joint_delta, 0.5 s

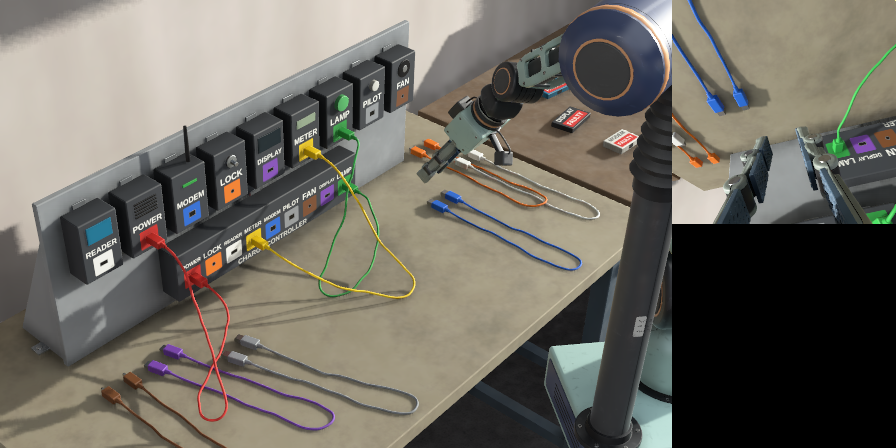R joints 6 31 28 106 4 16 -31, 604 238 138, 42 38 -83, -67 74 0, 32. Torso joints 370. Base. Camera -1042 616 1209, 81 -9 -58, -12 -99 0

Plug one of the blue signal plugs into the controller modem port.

R583616526457473465411500
